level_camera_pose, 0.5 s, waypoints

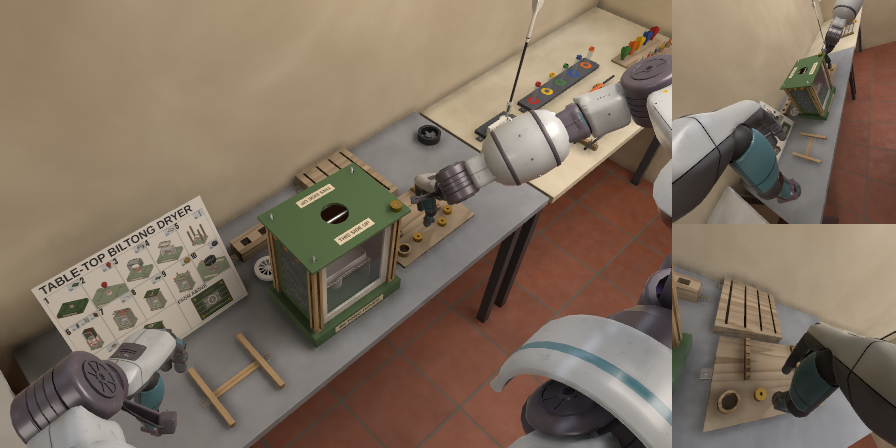R 238 1164 1058, 2 100 -1, -18 1 98, 20, tips 21 30 153, 22 87 155, 9 54 93. L -253 803 372, 0 100 0, -8 0 -100, 77, tips 21 -9 154, 30 -106 155, 6 -107 154. Base. Camera 1241, 0 75 66, 100 0 0
R560791515502600499482501598020t500500500i500500500m500500500 L437701343500600500492500400077t500500500i500500500m500500500 B500500500

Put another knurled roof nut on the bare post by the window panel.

R558811513501600500482500598021t500501500i500501500m500500499
